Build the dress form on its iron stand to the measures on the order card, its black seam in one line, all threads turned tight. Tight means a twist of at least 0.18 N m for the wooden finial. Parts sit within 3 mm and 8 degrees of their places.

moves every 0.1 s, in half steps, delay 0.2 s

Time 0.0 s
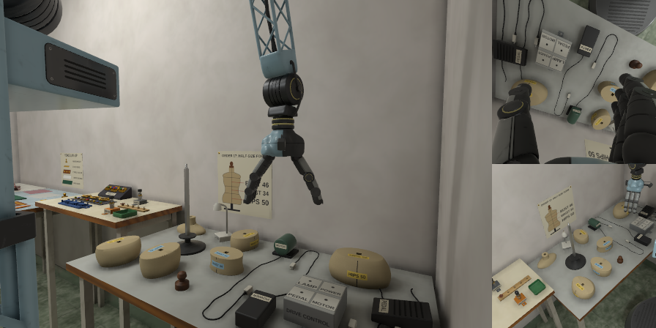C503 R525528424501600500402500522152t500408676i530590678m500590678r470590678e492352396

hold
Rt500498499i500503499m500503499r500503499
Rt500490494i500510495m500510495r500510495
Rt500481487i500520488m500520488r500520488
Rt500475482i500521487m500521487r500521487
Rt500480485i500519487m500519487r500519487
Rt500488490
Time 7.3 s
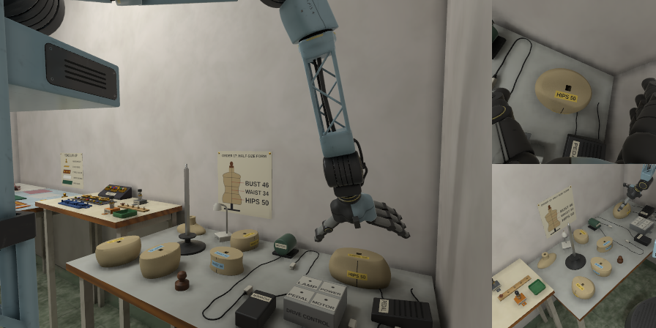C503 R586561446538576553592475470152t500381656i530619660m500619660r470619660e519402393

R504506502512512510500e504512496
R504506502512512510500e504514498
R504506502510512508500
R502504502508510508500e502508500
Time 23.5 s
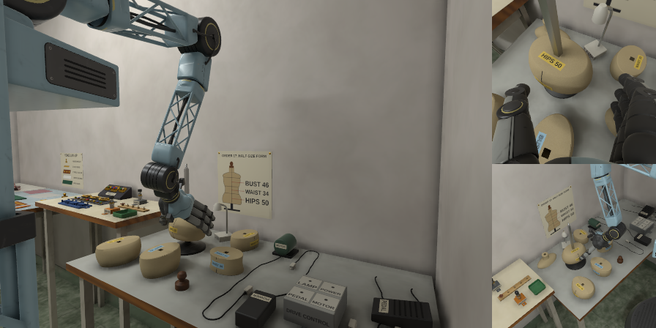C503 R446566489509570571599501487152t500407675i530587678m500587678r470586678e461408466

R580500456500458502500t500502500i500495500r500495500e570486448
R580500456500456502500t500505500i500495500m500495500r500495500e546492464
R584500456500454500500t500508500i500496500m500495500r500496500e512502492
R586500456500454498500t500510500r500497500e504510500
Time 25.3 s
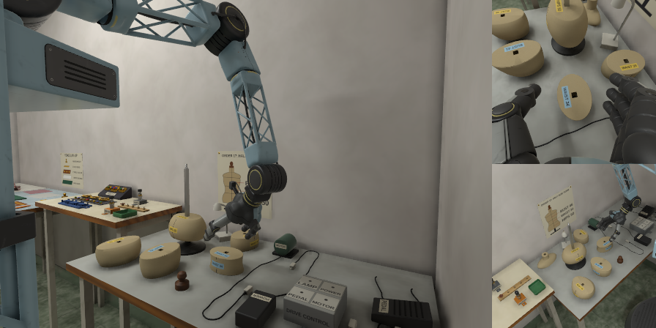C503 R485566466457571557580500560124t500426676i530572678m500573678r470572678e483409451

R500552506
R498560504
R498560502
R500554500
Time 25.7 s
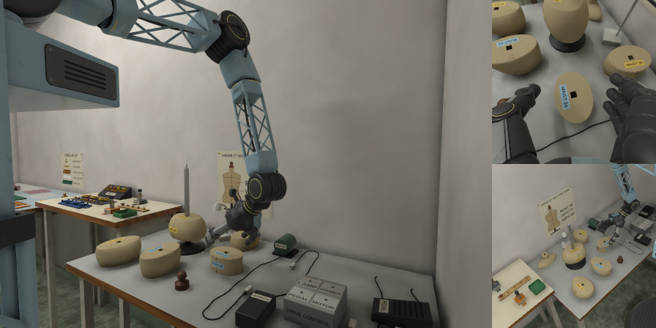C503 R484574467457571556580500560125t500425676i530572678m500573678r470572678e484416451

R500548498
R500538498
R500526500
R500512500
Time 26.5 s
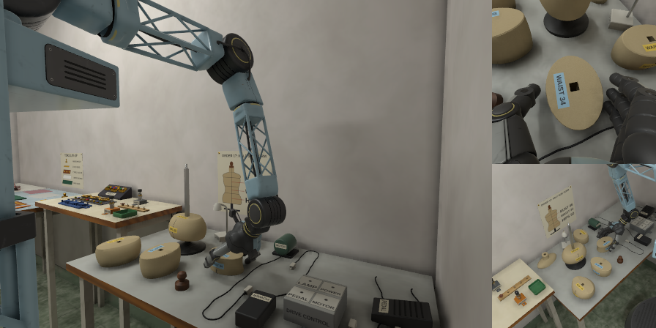C503 R484589467457571557580500560125t500425676i530572678m500573678r470572678e487430450

Rt500504500i500497500m500497500r500497500
Rt500508500i500494500m500493500r500493500
Rt500510500i500491500m500490500r500490500
Rt500510500i500490500m500489500r500489500
Rt500507500i500489500m500489500r500489500
Rt500506500i500489500m500489500r500488500
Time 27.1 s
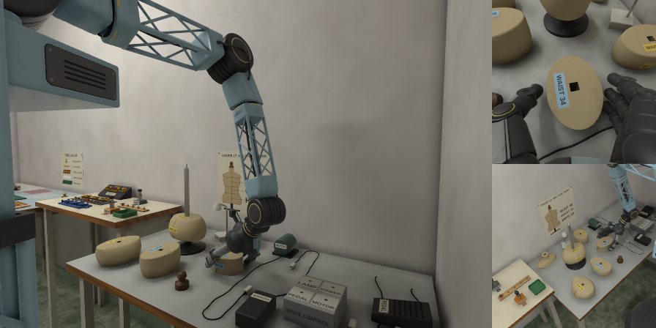C503 R484589467458571557580500560112t500431676i530567678m500566678r470567678e486430450

Rt500506500i500489500m500489500r500488500
Rt500507500i500489500m500489500r500488500
Rt500496500i500495500m500501500r500495500
Rt500499500i500501500m500499500r500499500
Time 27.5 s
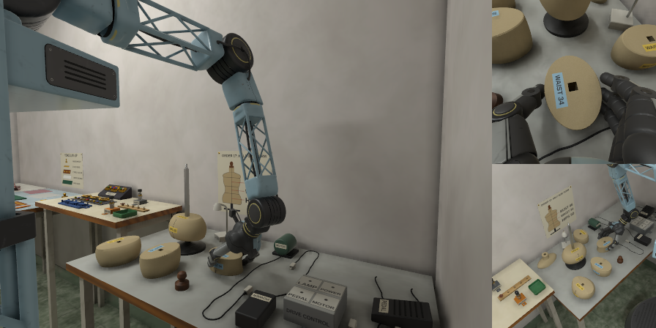C503 R484589467458571557580500560092t500438676i530553678m500553678r470554678e486430450

Rt500511501i500497500m500496500r500497500
Rt500522499i500491499m500490499r500492499
Rt500528498i500487498m500486499r500488499
Rr500487499
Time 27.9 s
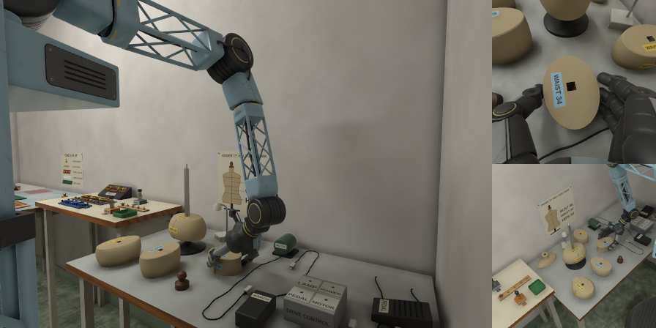C503 R484589467458571557580500560090t500439676i530550678m500552678r470551678e486430450

R500494500t500527497i500484498m500483498r500484498
R500484500
R498462502
R498438502
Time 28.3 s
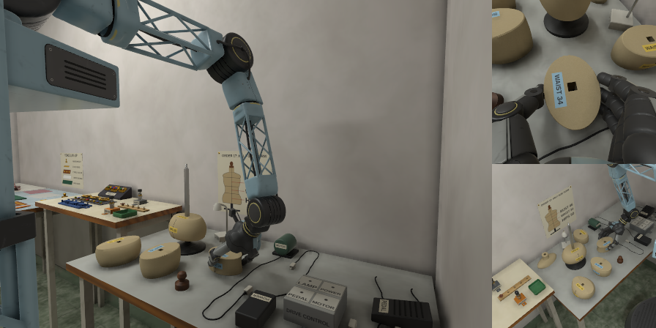C503 R484588467458571557580500560088t500440676i530549678m500551678r470551678e486430450

R494416506
R486402512
R476396518500502500500e462400512
R466398524
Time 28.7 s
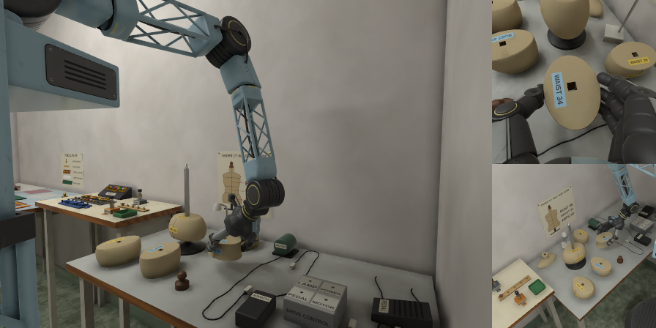C503 R483574468458571557580500560088t500440676i530549678m500551678r470551678e485418451

R456402532500502502500
R450406538500502502500
R448408540500502502500
R446410540500502502500
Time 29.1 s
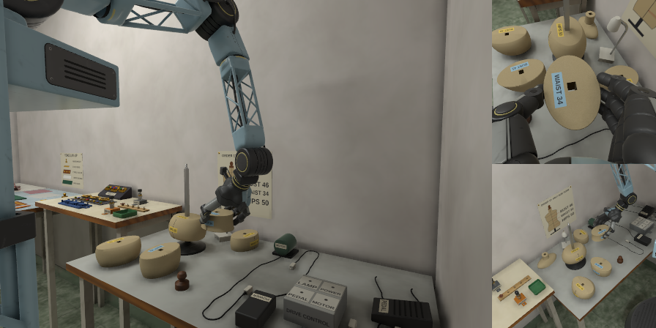C503 R476552474459571557581500558088t500440676i530549678m500551678r470551678e475396453

R446412540500502500500
R446412542500502500500
R448418538500502500500
R454426534502502502500e444432484
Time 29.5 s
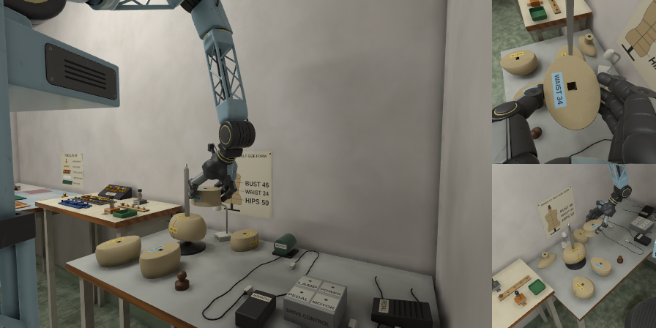C503 R464533483461571558583500556088t500440676i530549678m500551678r470551678e463376453

R466444524502502502500
R478464518
R488480510
R496492504500500500500
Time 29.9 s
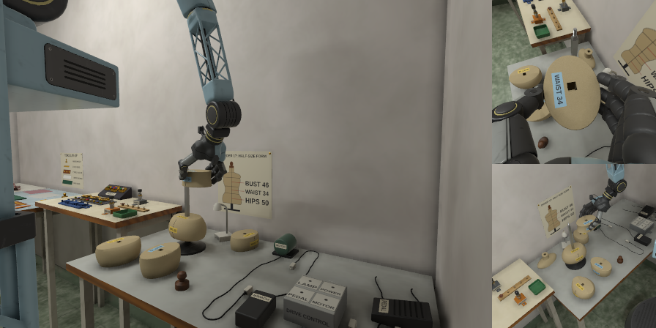C503 R455519489461571559584500555088t500440676i530549678m500551678r470551678e451360449

hold
hold
hold
hold
hold
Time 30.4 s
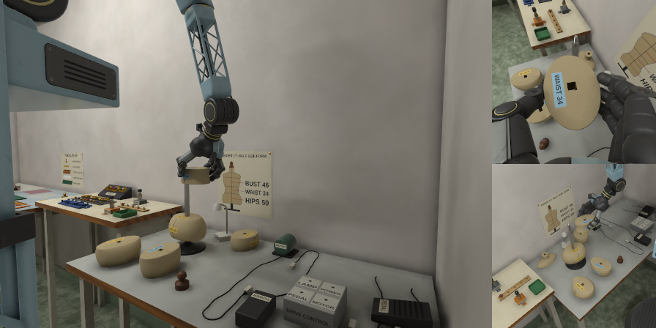C503 R454517490461571559584500555088t500440676i530549678m500551678r470551678e449358448

hold
R500490500
R500476500
R500454500500498500500
R498434502500496500500
R494422510500496500500
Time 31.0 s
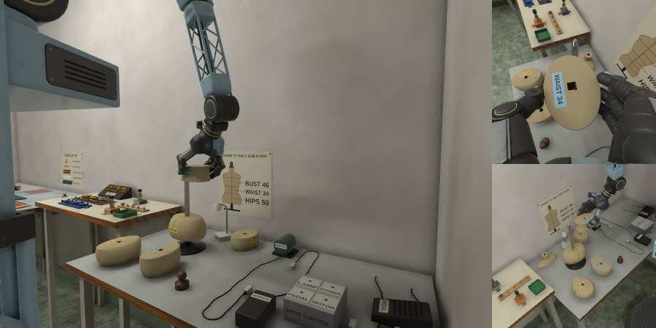C503 R454512490461571559583500555088t500440676i530549678m500551678r470551678e447353445

R488422520500496500500
R478440538498496500500
R466462556498496500500
R458486568
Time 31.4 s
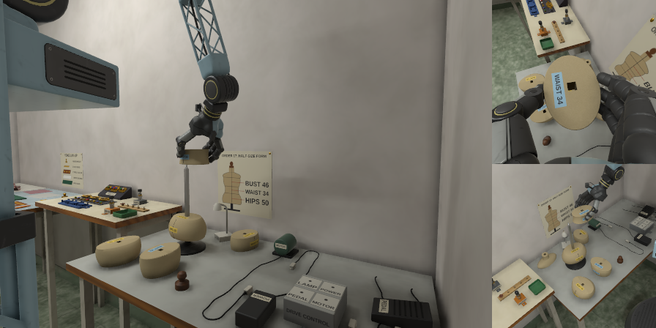C503 R453498493460571558582499557088t500440676i530549678m500551678r470551678e442343438

R458498572502498500500
R464506560
R474510544
R482518526500500500500
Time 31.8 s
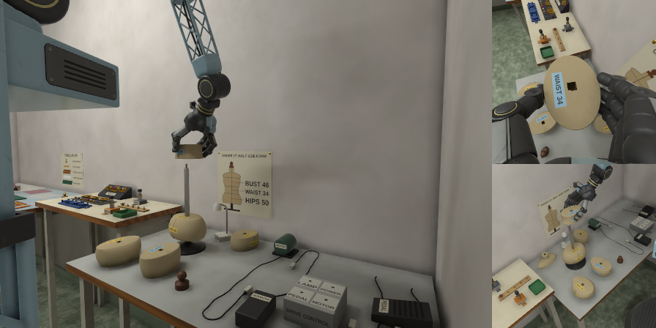C503 R444495507459571557581500559088t500440676i530549678m500551678r470551678e434341439

R492524514
R498528504e500522522
R502528500
R500530498
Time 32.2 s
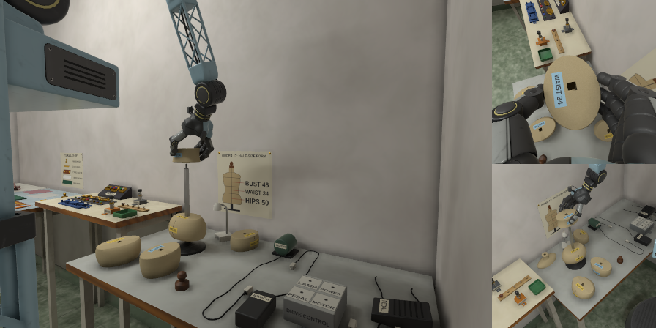C503 R441500513459571557581500559088t500440676i530549678m500551678r470551678e433345443

R500528500
R500526500
R500518500
R500510498
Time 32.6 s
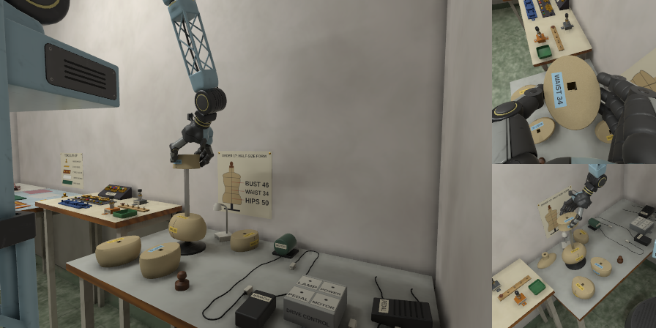C503 R441507513459571557581500559088t500440676i530549678m500551678r470551678e434350448

Ri500486498r500486499
hold
hold
R500510500
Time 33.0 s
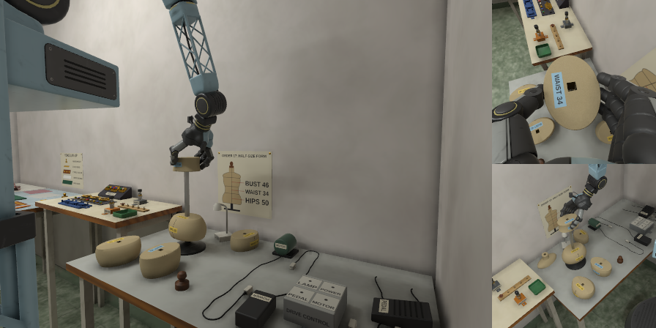C503 R441508512459571557581500559088t500440676i530548678m500551678r470550678e435352449

R500524500
R500546500
R500564500
R500584500
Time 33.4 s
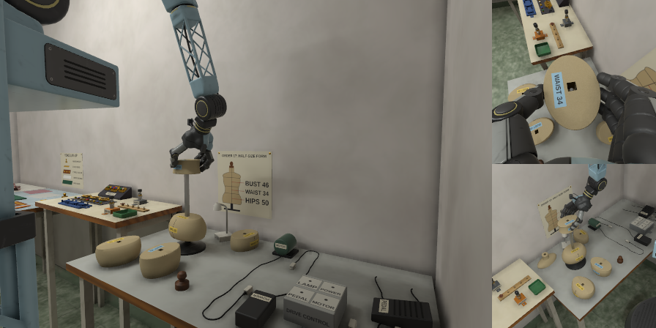C503 R441511513459571557581500559088t500440676i530548678m500551678r470550678e436354450

R500592500e516580548
R500596498e514586548
R500596498
R500592498
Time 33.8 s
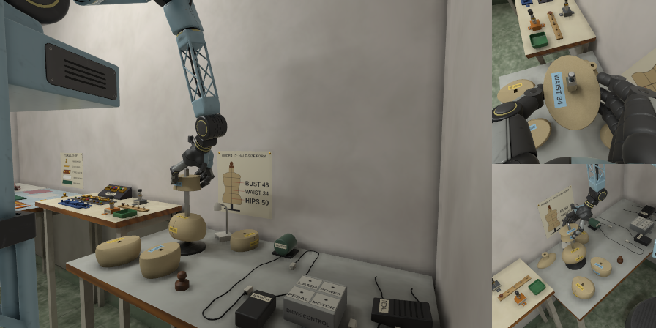C503 R441532513458571557581500559088t500440676i530548678m500551678r470550678e440372462

R500584500
R500566498
R500548498
R500532500e498532512
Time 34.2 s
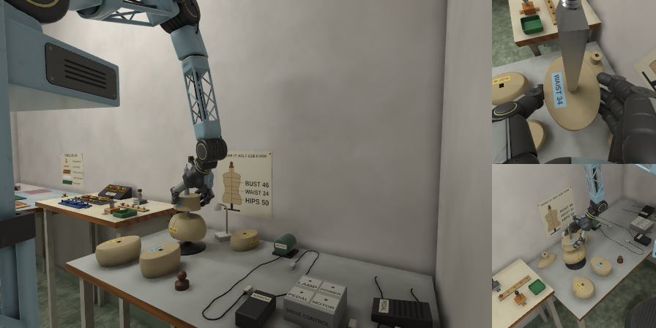C503 R441549513458571557581500559088t500440676i530548678m500551678r470550678e444386467

R500522500
R500512498
hold
hold
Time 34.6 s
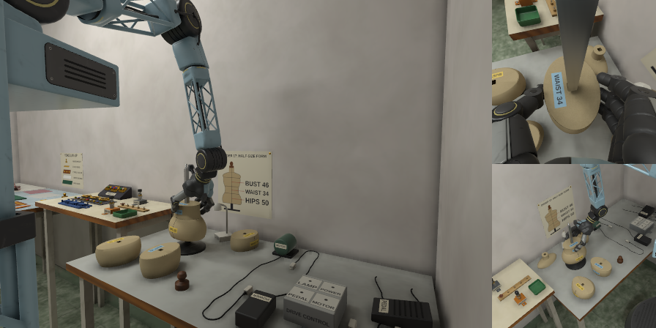C503 R441555512459571557581500559088t500440676i530548678m500551678r470550678e445394469

Rt500521498i500489499m500489499r500489499
Rt500507500i500496500m500496500r500496500
Rt500499500i500501500m500501500r500501500
hold
Ri500501500m500501500r500501500
R500502500t500500501i500501500m500501500r500501500
Rt500498500i500503500m500503500r500503500
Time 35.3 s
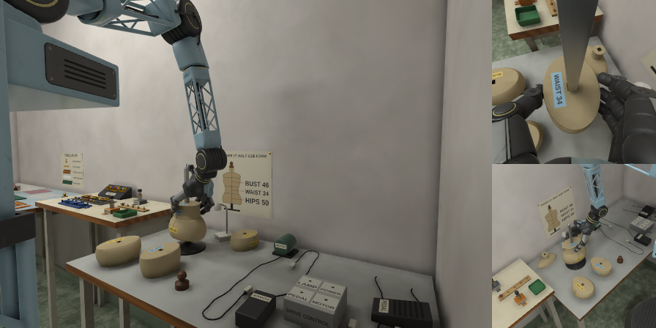C503 R441555512459571557581500559091t500438675i530550678m500552678r470552678e445394469

Rt500494500i500509500m500508500r500510500
Rt500492500i500513500m500511500r500511500
Rt500495500
Rt500499500
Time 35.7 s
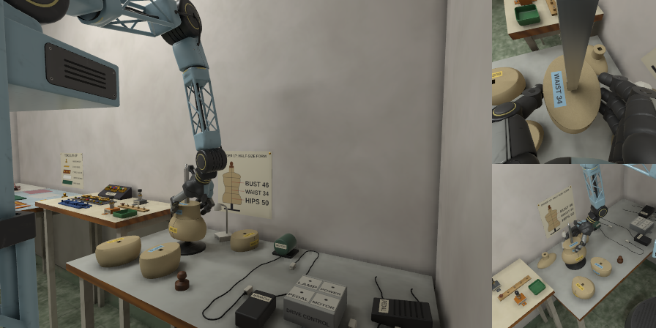C503 R441556512459571557581500559097t500436676i530554678m500556678r470556678e445394469

Rt500502500
Rt500503500
hold
Rt500501500i500501500m500501500r500501500
R504496492500504500500t500496500i500505500m500504500r500505500
R510490484498512498500t500492500i500508500m500508500r500508500
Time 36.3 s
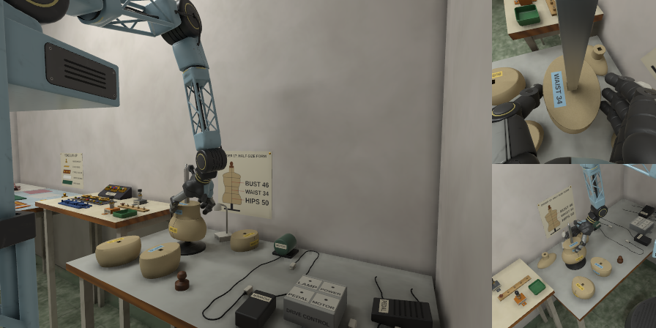C503 R441556512459571557581500559107t500434676i530564678m500564678r470564678e445394469

R518480470498524498500t500490500i500510500m500510500r500510500
R520470460496534498500t500488500i500511500m500511500r500511500
R510458452494546498500i500511500m500511500r500511500e474446488
R494448452494552496500t500490500i500511500m500511500r500511500e448436490
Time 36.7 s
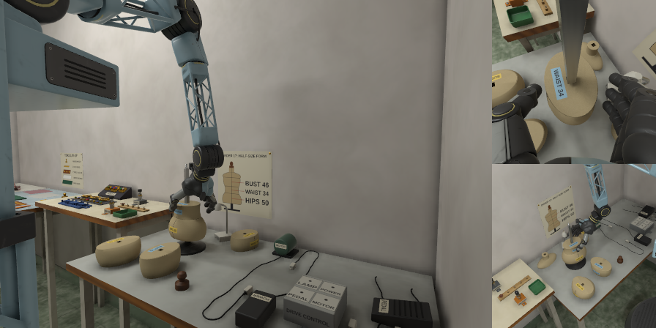C503 R444552507469573561589500545127t500424676i530575678m500575678r470575678e445388467

R470444460494552496500t500488500i500510500m500511500r500511500e424434494
R448448470494548498500t500488499i500510499m500510499r500509499e406436496
R434464478494546498500i500508498m500508498r500508498e392454502
R428484482494544498500t500494498e386474506
